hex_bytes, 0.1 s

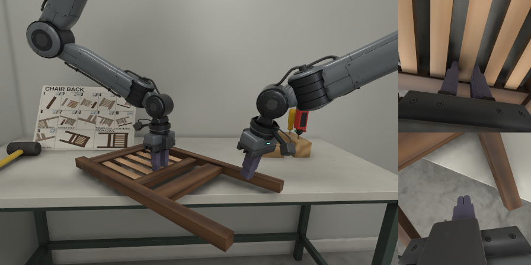R 139 259 586, -16 96 21, 79 0 61, 0. L -119 313 725, 0 100 1, 60 -1 80, 25. Base. Camera 349, 1 25 97, 100 -4 0

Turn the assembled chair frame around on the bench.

800800800800800800F258598348008027FC68BFFF800800800
